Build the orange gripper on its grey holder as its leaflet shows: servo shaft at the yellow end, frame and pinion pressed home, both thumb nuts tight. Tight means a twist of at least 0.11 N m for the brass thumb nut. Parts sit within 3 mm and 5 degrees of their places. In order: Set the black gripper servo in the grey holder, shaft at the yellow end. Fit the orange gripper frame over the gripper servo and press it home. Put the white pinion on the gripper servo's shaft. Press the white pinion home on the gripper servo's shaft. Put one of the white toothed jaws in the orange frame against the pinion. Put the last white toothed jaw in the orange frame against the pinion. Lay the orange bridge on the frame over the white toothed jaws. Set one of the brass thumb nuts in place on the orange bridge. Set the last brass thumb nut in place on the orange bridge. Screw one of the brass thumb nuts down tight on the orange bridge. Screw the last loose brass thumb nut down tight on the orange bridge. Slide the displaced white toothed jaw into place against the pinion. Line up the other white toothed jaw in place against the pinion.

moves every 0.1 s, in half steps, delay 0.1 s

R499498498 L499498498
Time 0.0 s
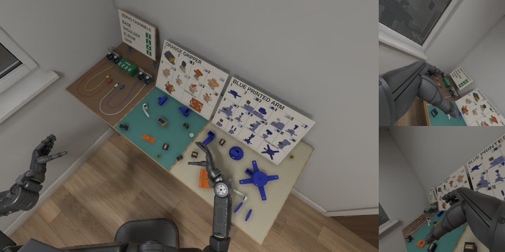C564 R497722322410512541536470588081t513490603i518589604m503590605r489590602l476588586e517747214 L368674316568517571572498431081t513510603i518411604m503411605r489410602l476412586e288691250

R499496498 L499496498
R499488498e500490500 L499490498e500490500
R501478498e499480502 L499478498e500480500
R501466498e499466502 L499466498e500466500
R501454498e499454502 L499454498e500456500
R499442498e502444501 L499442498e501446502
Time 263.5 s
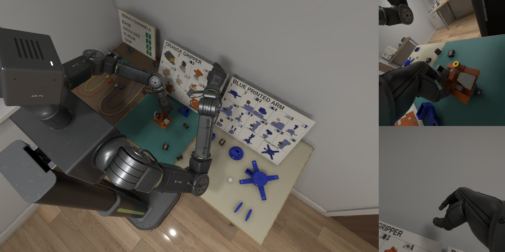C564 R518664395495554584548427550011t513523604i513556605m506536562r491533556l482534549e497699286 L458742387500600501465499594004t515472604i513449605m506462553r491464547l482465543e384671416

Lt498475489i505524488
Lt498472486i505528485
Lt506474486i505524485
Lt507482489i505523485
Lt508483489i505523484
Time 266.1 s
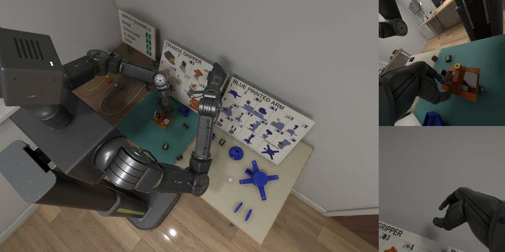C564 R518664395494554584548427550011t513523604i513556605m506536562r491533556l482534549e497699286 L460739386500600500479500598011t513477604i513444605m505463563r492466556l482467550e388670415

hold
hold
L496498499502488499500
L496498499502476499500
L492498500500456500500e463494514
L491500502500438500500e452494515
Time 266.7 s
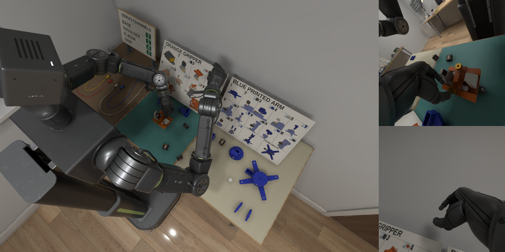C564 R518664395494554584548427550011t513523604i513556605m506536562r491533556l482534549e497699286 L460739386500600501474500597011t513477604i513444605m505463563r492466556l482467550e387670416

L489500503500426500500e443490517
L489498503500422500500e444488515
L489498503499428498500
L491498502499438498500
L492504500499456498500
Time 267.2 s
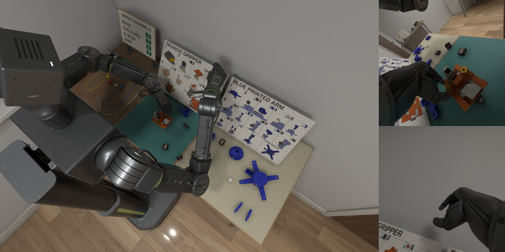C564 R518664395494554584548427550011t513523604i513556605m506536562r491533556l482534549e497699286 L458739387499600501433499575011t513477604i513444605m505463563r492466556l482467550e377668419

L494512498498470499500
L497518497
L499520498500492500500
L499514498
hold
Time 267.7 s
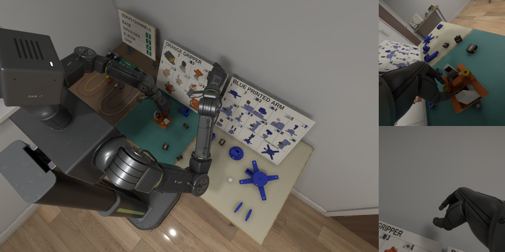C564 R518664395494554584548427550011t513523604i513556605m506536562r491533556l482534549e497699286 L457741387500600500419500559011t513477604i513444605m505463563r492466556l482467550e373669418

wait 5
L498500499
hold
L500500500
hold
hold
hold
hold
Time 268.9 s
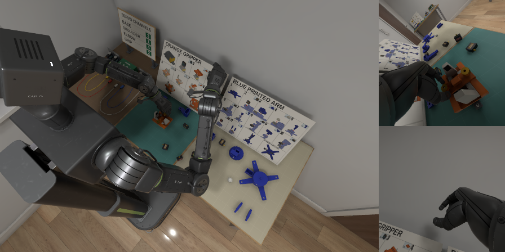C564 R518664395494554584548427550011t513523604i513556605m506536562r491533556l482534549e497699286 L457742387500600501419500558011t513477604i513444605m505463563r492466556l482467550e373670418

hold
hold
hold
L498500499
hold
hold
hold
L498498499
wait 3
Lt500496500i500505500
hold
Li500505500
Lt499497500i500504500
Lt500498500i501504499m500500499
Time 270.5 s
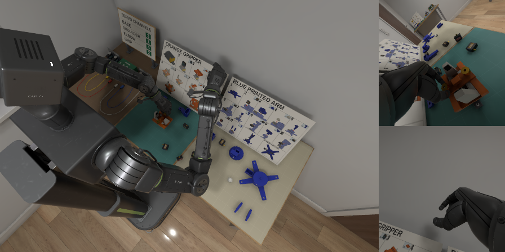C564 R518664395494554584548427550011t513523604i513556605m506536562r491533556l482534549e497699286 L457742387500600501419500558006t513474604i513448606m505463563r492466556l482467550e373670418

Lt501492498i502509497m500500498r500500498l500500499
Lt501488496i502513495m500500497l500500498
Lt501487495r500500497
Lt501486496i502513496m500500497l501500498
Lt501487496r500500498l501500498
L499498498500502500500t501483494i503517493m500500497r500500498
L499498498500512500500t503472487i505528485r500500498l500500498
L499498498500524500500t505464480i508535477m500500497r500500498l500500498
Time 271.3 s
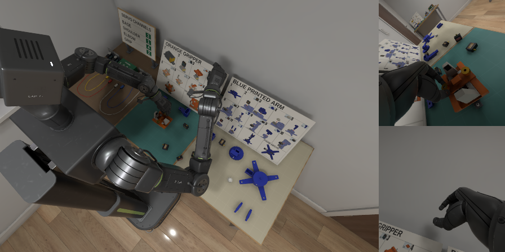C564 R518664395494554584548427550011t513523604i513556605m506536562r491533556l482534549e497699286 L457742387500600500419500559004t513473604i513450605m505463558r492466552l483467546e373670418

L501498498500540500500t505464479r500500498
L500498500500552500500t504463479i508535477m500500498r500500498l500499498
L501498498500564500500t503464479m500500498r500499498
L501498498500574500500m500500498
L502498499500580500500
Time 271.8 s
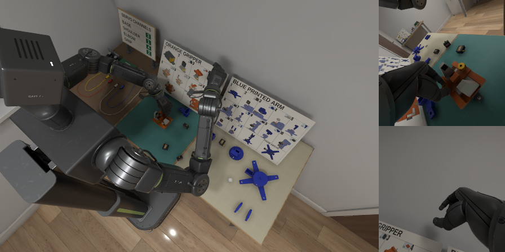C564 R518664395494554584548427550011t513523604i513556605m506536562r491533556l482534549e497699286 L458742387500600501441499581003t517471604i513450605m505463554r492466549l482466544e378670418

L502498499500578500500e565500486
L501498498500558500500t497466480m500499499r500499499l500499499
hold
Lt493467481i508536476
L497500497500504500500
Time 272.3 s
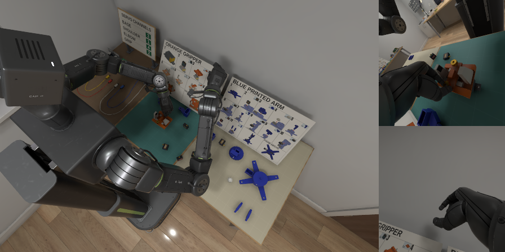C564 R518664395494554584548427550011t513523604i513556605m506536562r491533556l482534549e497699286 L458742387500600500478500597001t522470603i513450605m505462553r492465547l482465543e387671415

hold
Lt493467481r499499499
Lt497474487i506529484
Lt497491497i502511496r500499500
Lt500501500i500499500r501501501
Li500499500
Lt500501500i500498500
Lt499501500i500498500
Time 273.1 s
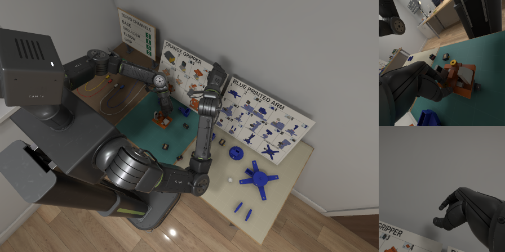C564 R518664395494554584548427550011t513523604i513556605m506536562r491533556l482534549e497699286 L458742387500600500479500598005t522473604i513448605m505462553r492465548l482465542e388671415

Lt498505500i500495500m500500501r500500501l500501501
Lt494507500i500494500m500501505r499500503
Lt493506500i500496500m500501504r499501503l500502504
Lt494503501m500501506r499501506l500501503
Lm500499503r500501504l501501505
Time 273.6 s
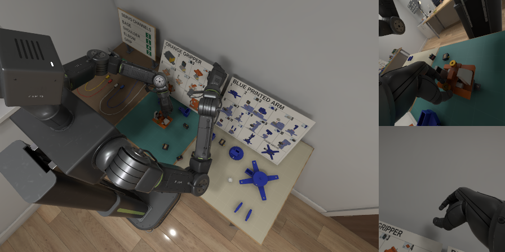C564 R518664395494554584548427550011t513523604i513556605m506536562r491533556l482534549e497699286 L458742387500600500479500598014t517479604i513442605m505463556r492465550l482466544e388671415

Lt498499500m500499503r500500504
Lt499499500m500500502l501500503
Lm500500502
Ll500500501
Lm500500501
hold
L498498499500498500500t499498500i499502500m500501501
L498498499500490500500t500492498i501508498
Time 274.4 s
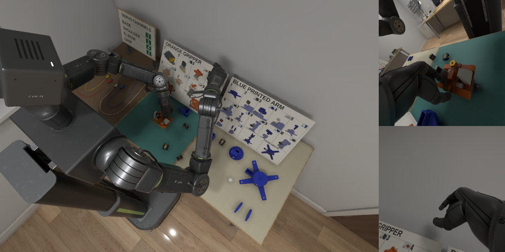C564 R518664395494554584548427550011t513523604i513556605m506536562r491533556l482534549e497699286 L458742387500600500479500598015t513479605i513442605m505463561r492466555l482467550e388671415

L498498499500476500500t500498500i500502500
L496500499500456500500
L494500498500438500500
L492500498500426500500e448492514
L492498498500424500500t500501500e450488515
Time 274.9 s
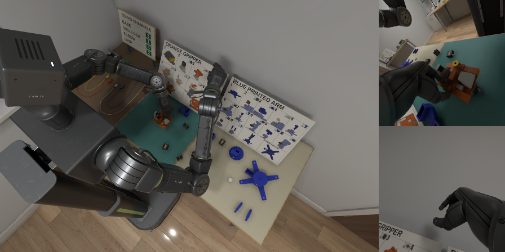C564 R518664395494554584548427550011t513523604i513556605m506536562r491533556l482534549e497699286 L458742387500600501460499592010t513477604i513444605m505464562r492466555l482467550e383671416

L494498498499430498500e459486513
L495498496499440498500
L497496497499456498500
L497496497498470499500
hold
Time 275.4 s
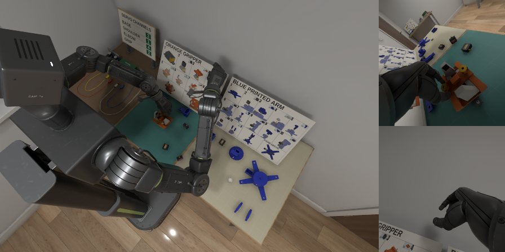C564 R518664395494554584548427550011t513523604i513556605m506536562r491533556l482534549e497699286 L457742387500600501424499565011t513478604i513444605m505464562r492466555l482467550e375668419

L499498498500492500500
L499500498
hold
hold
hold
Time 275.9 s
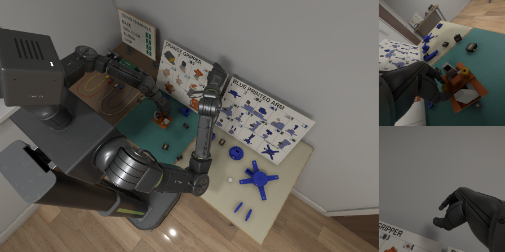C564 R518664395494554584548427550011t513523604i513556605m506536562r491533556l482534549e497699286 L457742387500600500419500559011t513478604i513444605m505464562r492466555l482467550e374668419

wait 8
L498500499
hold
hold
hold
hold
L500498500
hold
hold
hold
hold
hold
hold
hold
Lt500495500i500505500
hold
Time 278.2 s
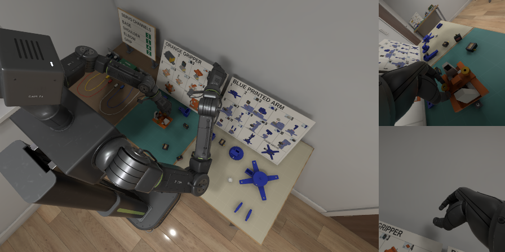C564 R518664395494554584548427550011t513523604i513556605m506536562r491533556l482534549e497699286 L457742387500600500419500559010t513477604i513445605m505464562r492466555l482467550e374668419

Li500505500
Lt500496500i500502500
Lt500496499i501505499
Lt501491497i502510496m500500498r500500498l500500498
Lt501487495i502515494m500500497
Li502513495r500500497
Lt501487496i502513496m500500497l501500498
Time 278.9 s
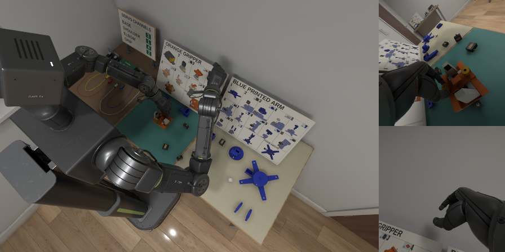C564 R518664395494554584548427550011t513523604i513556605m506536562r491533556l482534549e497699286 L457742387500600500419500559004t513473604i513449605m505463560r492466554l482467548e374668419

Lr500500498
L499498498500502500500t502483494i503517494m500500497r500500498l501499498
L499498498500512500500t503472487i505527486r500500498l500500498
L499498498500524500500t505464480i507535478m500500497r500500498l500500498
L501498498500538500500t505464479i506535477r500500498l500500498
L501498498500552500500t505464479i507535477m500500498r500499498
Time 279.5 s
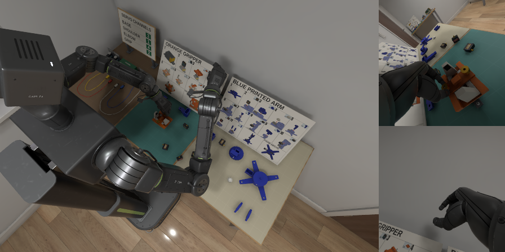C564 R518664395494554584548427550011t513523604i513556605m506536562r491533556l482534549e497699286 L457742387500600500424500565003t513472604i513450605m505463555r492466550l482467545e375668419

L502496499500564500500m500499498l500499499
L502496499500574500500i508536477r500499498l500499499
L502498499500580500500
L502498499498578499500t499465480r500499499l500499499
L502498499498558499500
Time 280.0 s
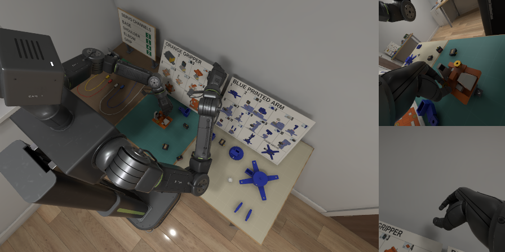C564 R518664395494554584548427550011t513523604i513556605m506536562r491533556l482534549e497699286 L458742387500600500465500594002t521470603i513450605m505462553r492465547l482465543e385670416

Lt494467481i508536476
hold
L497500497
hold
Lt493468481i508536475
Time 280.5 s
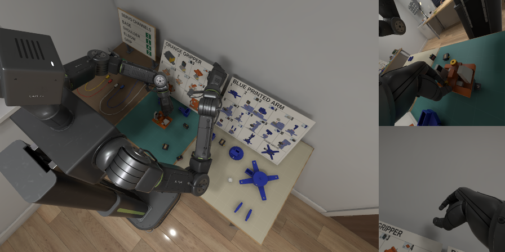C564 R518664395494554584548427550011t513523604i513556605m506536562r491533556l482534549e497699286 L459742387500600500479500598001t521469603i513450605m505462553r492464547l482465543e388671415

Lt497475488i506529484
Lt497491497i502511496
Lt500501500i500499500
Li500498500
Lt500501500i500498500
Lt499501500i500498500
Lt498505500i500495500m500500501r500500501l500501501
Lt494507500i500494500m500500503r500502503
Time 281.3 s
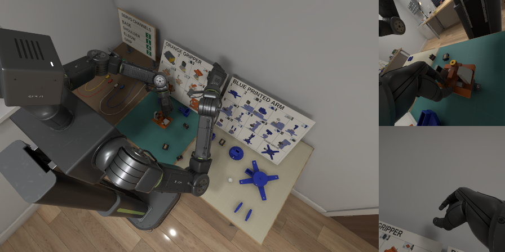C564 R518664395494554584548427550011t513523604i513556605m506536562r491533556l482534549e497699286 L458742387500600500479500598006t522473604i513447605m505462553r492464547l482465543e388671415

Lt493506500i500496500r500501505l500502504
Lt494503501m500500505r500501503l500501503
Lt496501501m500500505r500500502
Lm500500505r500500502l501500504
Lm500500502
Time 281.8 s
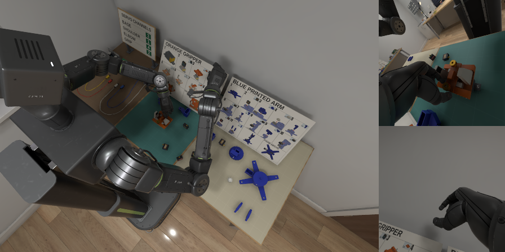C564 R518664395494554584548427550011t513523604i513556605m506536562r491533556l482534549e497699286 L458742387500600500479500598015t514480605i513442605m505463558r492466552l482467546e388671415

Lm500500502
Lr500500502
hold
Lm500501501
L498498499500498500500t500498500i500502500r500500501
L498498499500488500500t500492499i500506499e494494505
L496498499500476500500t499498500i499502500
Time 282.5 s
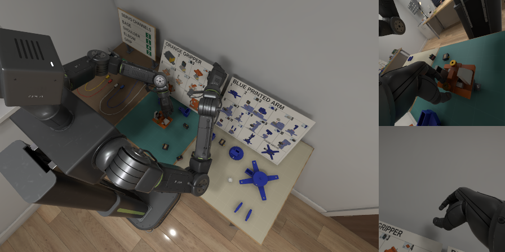C564 R518664395494554584548427550011t513523604i513556605m506536562r491533556l482534549e497699286 L458742387500600500479500598014t513479605i513442605m505464562r492466555l482467550e388671415

L494498498502456501500
L495498496502438501500i500499500
L493498496501426498500
L493498496501422498500e450488515
L493498496499430498500e459486513
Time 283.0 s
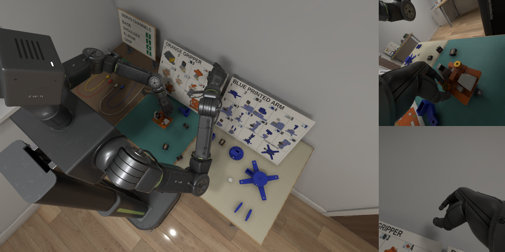C564 R518664395494554584548427550011t513523604i513556605m506536562r491533556l482534549e497699286 L458742387499600501450499587011t512477605i513444605m506464562r492466555l482467550e382670417

L495498496499440498500
L497498497498456499500
L497498497498470499500
hold
hold
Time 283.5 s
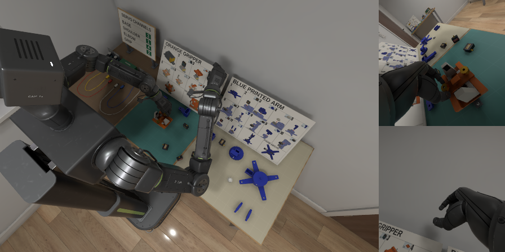C564 R518664395494554584548427550011t513523604i513556605m506536562r491533556l482534549e497699286 L457742387500600500421499561011t512477605i513444605m506464562r492466555l482467550e375667419

L499498498500496500500
hold
hold
hold
hold
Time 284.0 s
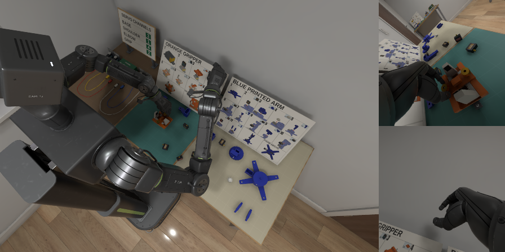C564 R518664395494554584548427550011t513523604i513556605m506536562r491533556l482534549e497699286 L457742387500600500419500558011t512477605i513444605m506464562r492466555l482467550e375667419

L498500499
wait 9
L500500500
hold
hold
hold
hold
hold
L499498498
hold
hold
Lt500496500i500501501
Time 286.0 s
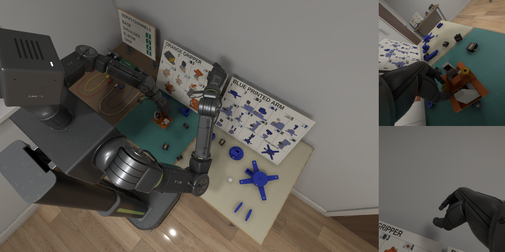C564 R518664395494554584548427550011t513523604i513556605m506536562r491533556l482534549e497699286 L457742387500600500419500558011t512477605i513444605m506464562r492466555l482467550e375668419

Lt500493500i500503501
Li500504500
Lt500499500i500507500
Lt500500499
Lt501492498i501506498
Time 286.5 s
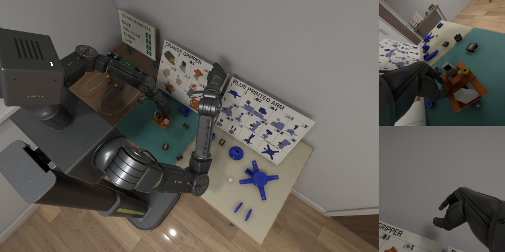C564 R518664395494554584548427550011t513523604i513556605m506536562r491533556l482534549e497699286 L457742387500600500419500558006t512474605i513448606m506464562r492466555l482467550e375668419

Lt502485496i502509496m500500498r500500498l500500498
Lt502481494i502512495m500500497
Lt501484494i502513495r500500497
Lt501485495i502514495m500500497l500500498
L499498498500502500500t502482493i503518493m500500497r500500498
L499498498501512498500t504471486i506528485r500500498l500500498
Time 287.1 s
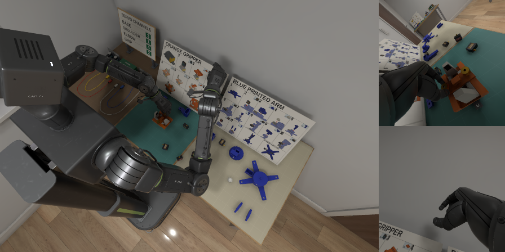C564 R518664395494554584548427550011t513523604i513556605m506536562r491533556l482534549e497699286 L457742387500600500419500558003t512472604i513448605m506464559r492466553l482467548e375668419

L501498498501524498500t506463479i508535478m500500497r500500498l500500498
L501498498500540500500t506463478i508535478r500500498
L502498499500552500500m500500497r500500498l500499498
L502496499500564500500r500500498
L502496499500574500500t503464479i508535478m500499498
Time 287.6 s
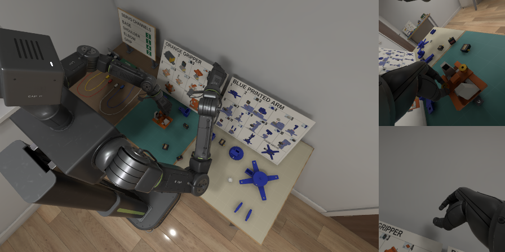C564 R518664395494554584548427550011t513523604i513556605m506536562r491533556l482534549e497699286 L458742387500600501431499572002t515471604i513449605m506463555r492466550l482466545e377668419

L503498497500580500500
L503498497500578500500t499464479r499499499l500499499e563504483
L501498496498558499500
Lt494465479i508536477
hold
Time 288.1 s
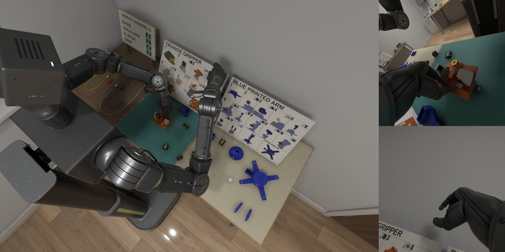C564 R518664396494554584548427550011t513523604i513556605m506536562r491533556l482534549e497699286 L458742387500600500473500596000t522469604i513449605m506462553r492465548l482465543e387669416

Lt491467480m500500499r500499499
hold
L499500498
Lt490467480r500499500
hold
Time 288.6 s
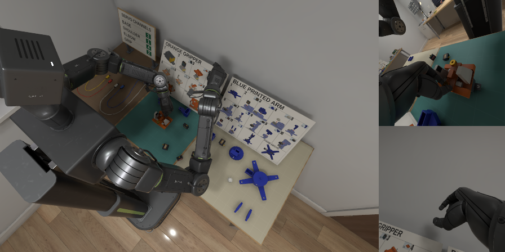C564 R518664395494554584548427550011t513523604i513556605m506536562r491533556l482534549e497699286 L459742387500600500479500598000t523469604i513449605m506462552r491464547l482465543e389670416

Lt493472485i506529484
Lt500490497i502511497
Lt507513505i498489503m500500501r500501501l500500501
Lt507520506i497483504m500502503l500502502
Lt507521504i498482503m500501506r500502504l500501502
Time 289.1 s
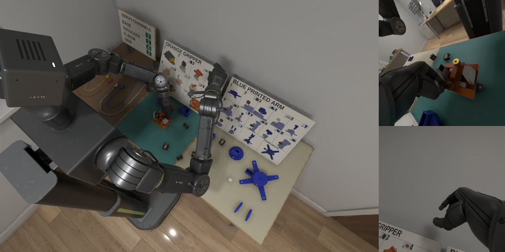C564 R519664395494554584548427549011t513523604i513556605m506536562r491533556l482534549e497699286 L459742387500600500479500598000t508460600i515458602m506463553r492464548l481465543e389670415

Lt505516503i499488502m500500504r500501503l501502504
Lt503511501m500500503l500500503
Lt500504501m499500505r500500502l500500502
Lt499501500l500500501
Lt498499500r500500502l500500501
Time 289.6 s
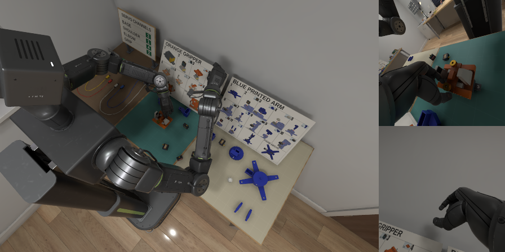C564 R518664395494554584548427550011t513523604i513556605m506536562r491533556l482534549e497699286 L459742387500600500479500598016t514481604i513442606m505464560r492466552l481466547e389670416

hold
Lr500500502l501500501
Ll501500501
Lr500500502
Ll500500501
L498498499500498500500t500498500i500502500l500501501
L498498499500488500500t501492499i501509498
L496498499502476501500t500498500i500502500
L494500498502456501500t501492498i501509498
